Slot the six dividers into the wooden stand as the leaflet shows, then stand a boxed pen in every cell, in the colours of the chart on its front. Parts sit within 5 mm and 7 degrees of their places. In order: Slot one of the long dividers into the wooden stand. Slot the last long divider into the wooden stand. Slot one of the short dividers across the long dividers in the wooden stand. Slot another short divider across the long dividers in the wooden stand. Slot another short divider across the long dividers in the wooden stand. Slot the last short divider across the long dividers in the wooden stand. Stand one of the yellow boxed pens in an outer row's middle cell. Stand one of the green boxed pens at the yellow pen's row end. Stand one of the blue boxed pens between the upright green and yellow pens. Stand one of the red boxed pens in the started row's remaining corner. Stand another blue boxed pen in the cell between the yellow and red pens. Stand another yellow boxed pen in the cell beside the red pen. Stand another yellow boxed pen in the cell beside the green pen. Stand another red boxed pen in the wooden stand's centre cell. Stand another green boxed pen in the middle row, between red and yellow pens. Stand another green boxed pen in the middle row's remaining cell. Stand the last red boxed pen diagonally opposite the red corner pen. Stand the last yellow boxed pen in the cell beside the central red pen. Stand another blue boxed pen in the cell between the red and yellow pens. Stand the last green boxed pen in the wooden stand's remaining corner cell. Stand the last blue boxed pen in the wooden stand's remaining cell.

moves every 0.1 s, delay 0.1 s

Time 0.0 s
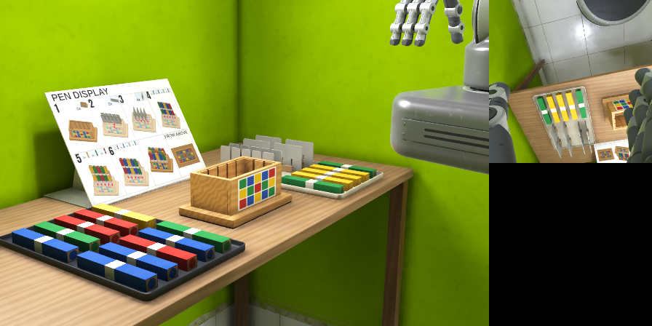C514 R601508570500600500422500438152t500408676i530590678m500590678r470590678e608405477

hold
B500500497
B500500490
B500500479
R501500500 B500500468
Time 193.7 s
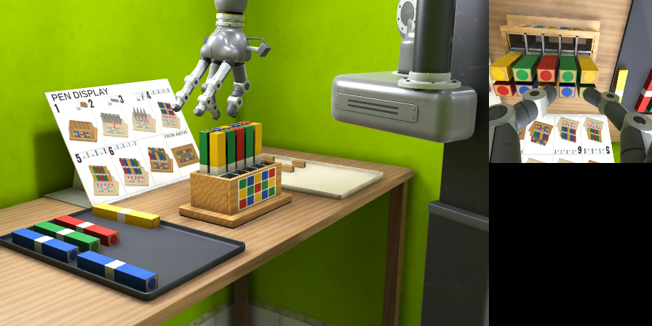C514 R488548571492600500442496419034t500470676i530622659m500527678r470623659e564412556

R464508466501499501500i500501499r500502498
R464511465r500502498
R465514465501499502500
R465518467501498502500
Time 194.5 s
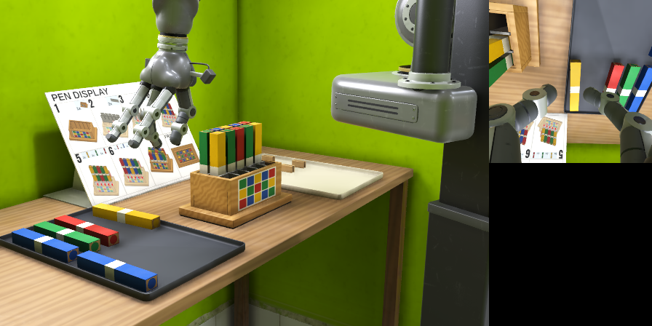C514 R459559543490599502444496417034t500470676i530624657m500527678r470622659e535424554

R471533472
R472532473501499502500
R472532474501498502500
R475531476
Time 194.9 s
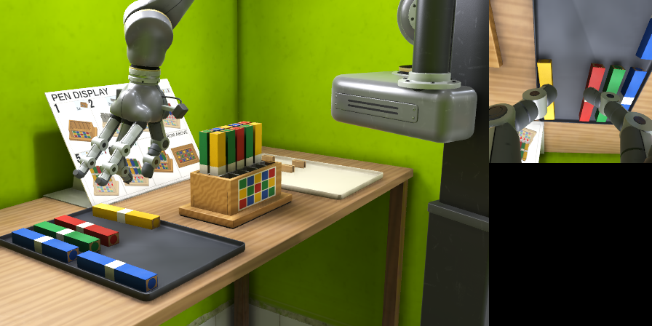C514 R444575529488599503446496416034t500470676i530624657m500527678r470622659e518435548

R480528481500499502500e477525490
R486522487e484519493
R491516492e489513495
R496509496e494507497
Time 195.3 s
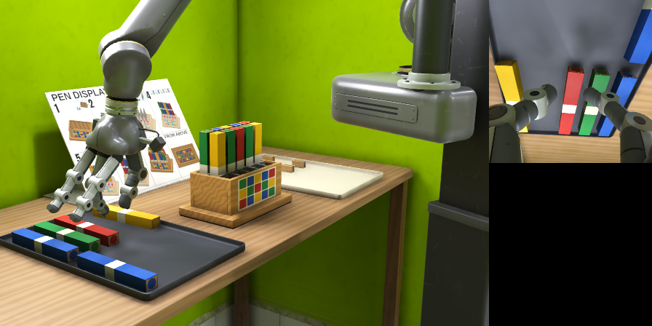C514 R436587520487599503447496415034t500470676i530624657m500527678r470622659e507447543

Re498502499
R500500501
hold
hold
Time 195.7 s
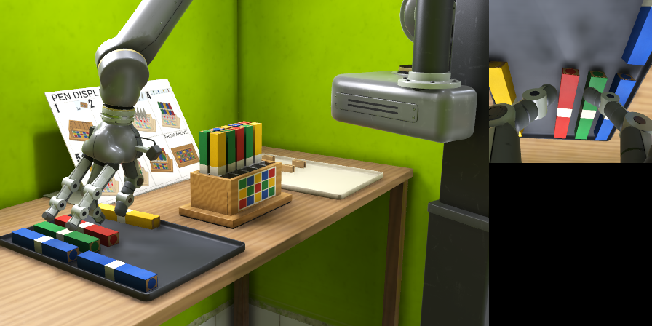C514 R434590519486599503448496415034t500470676i530624657m500527678r470622659e506449542

hold
hold
R500499501
hold
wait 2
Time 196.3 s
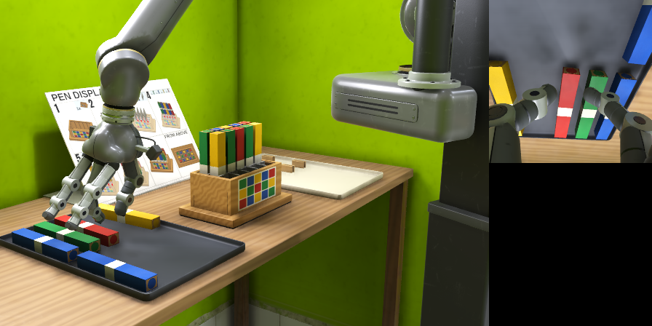C514 R434590519486599503448495415034t500470676i530624657m500527678r470622659e506448542

R501510500t500503499i500500501m500496499r500502498
R501520500t500506499i500495504m500492498r500499500
R500519500t500502499i500499501m500497499r500502498
R500511501t500500501i500502498m500502501
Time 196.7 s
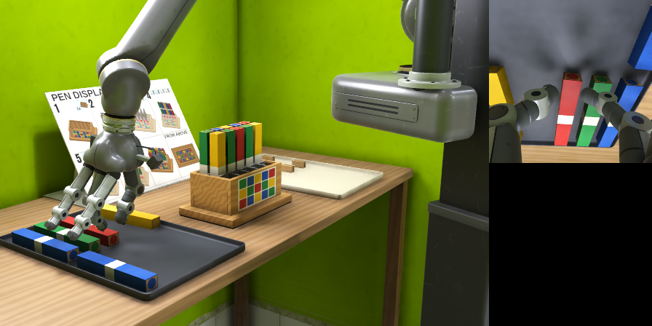C514 R434595519486599503447496415026t500473675i530621661m500522677r470619662e504451542

R505505507i500503497m500504501r500503497
R509501513i500505496r500505496
Rt500499500r500503497
R501501502
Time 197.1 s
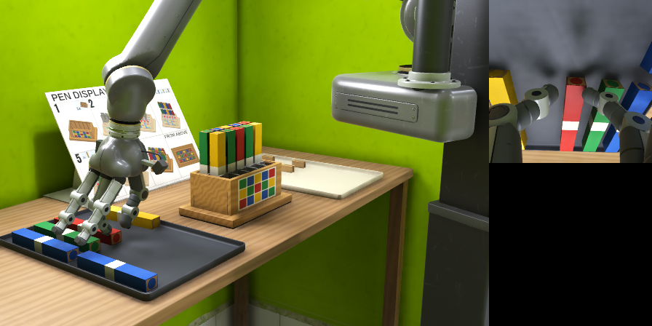C514 R436597523486599503448495415030t500472676i530621660m500526678r470620661e504452543

R498505497r500505496
R499509497r500505496
R500508499
R499504500r500503497
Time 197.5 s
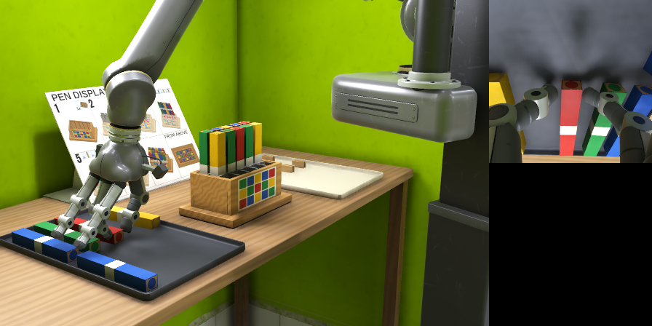C514 R436600522486599503447495415031t500471676i530623658m500526678r470622659e503454543

Rr500502498
hold
hold
Rt500505500i500501499m500495500
hold
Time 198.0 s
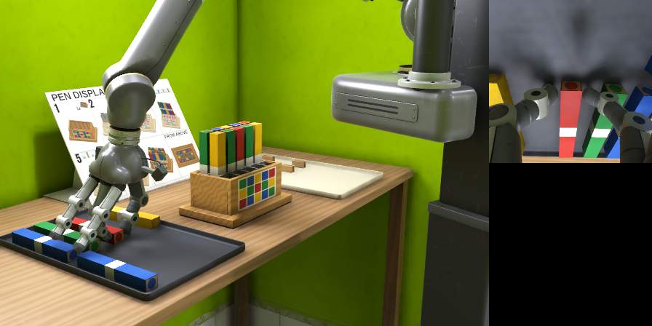C514 R436601522486599503448495415031t500471676i530623658m500526678r470624657e502454543

Rt500502500m500499500
Rt500503499i500500499m500496499r500498502
Ri500497502m500494498r500493506
Rt500504499i500495504m500493498
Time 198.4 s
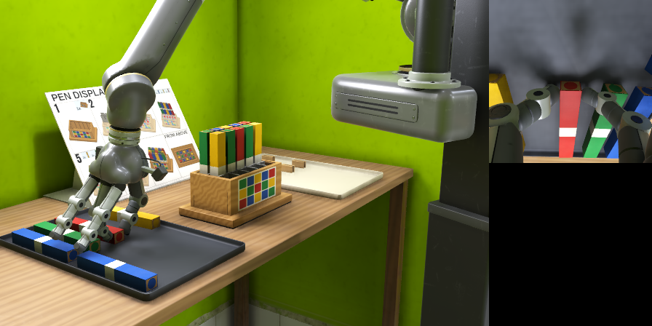C514 R436601522486599503448495415025t500475676i530620661m500523678r470624658e502454543

R500489500t500504499i500497502r500493506
R499470501i500499500r500493505
R497454502i500501499r500495504
R495448505
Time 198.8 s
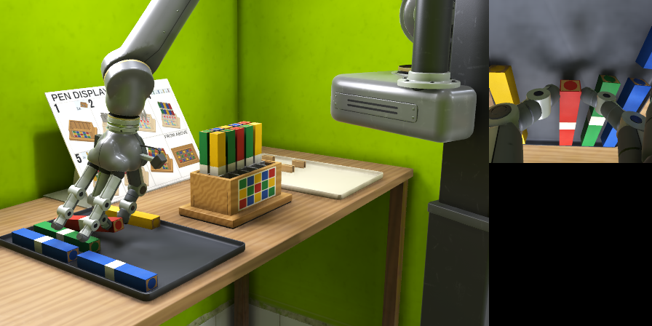C514 R435592522486599503448495415024t500475676i530610669m500522678r470614666e505450543

R489448507i500504497r500497502
R483450511r500500499
R485451516
R494453521500501499500r500497501
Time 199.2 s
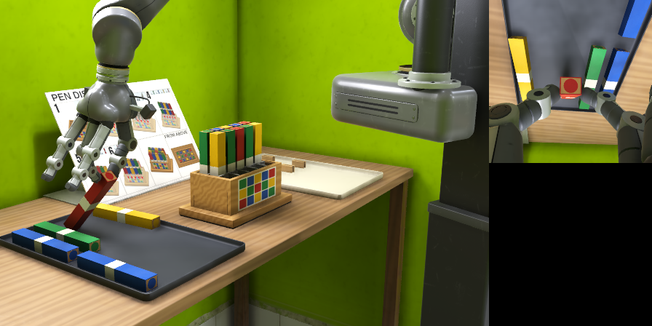C514 R430569526486599503448495415024t500475676i530610669m500522678r470612667e513440546

R512459523499501498500r500493504
R531468520498502497500e532477514
R544476517498502496500
R549479515498502496500
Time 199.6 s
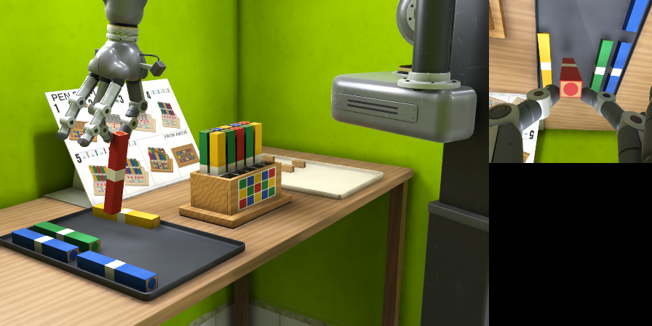C514 R438553535488599502446495416024t500475676i530610669m500522678r470606670e525430551

R550480514498502496500
R550481514498502496500
R550481514497502496500
R550481515497502496500
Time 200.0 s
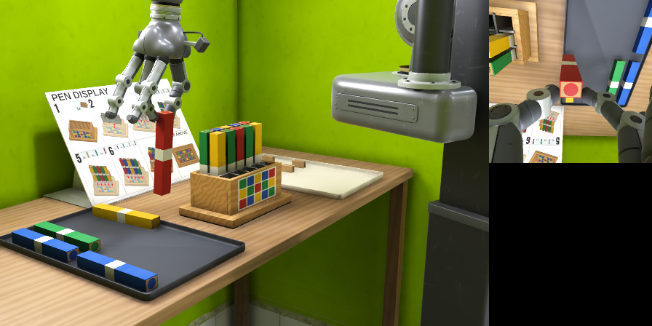C514 R460543541493600499444495418024t500475676i530610669m500522678r470605670e543418552

R549484518498501496500
R547488523498501496500
R540492526
R531496526499501498500
